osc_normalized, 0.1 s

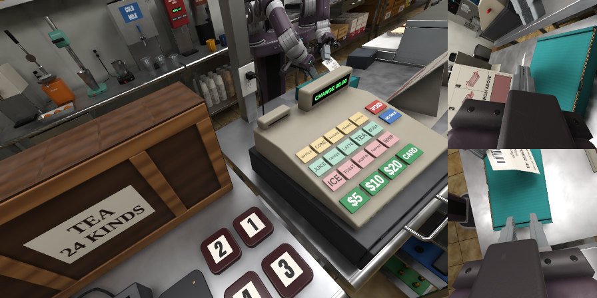R 578 -134 167, -12 57 -81, 98 19 -1, 26. L 509 -9 182, 82 -43 -38, -50 -22 -84, 0. Base. Camera 1324 -667 579, -75 5 -66, 26 94 -22

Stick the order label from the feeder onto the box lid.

[0.000, 0.000, 0.000, 0.000, 0.000, 0.000, 0.45, -0.032, -0.073, -0.014, 0.009, -0.006, -0.105, 0.99, 0.000, 0.000, 0.000]
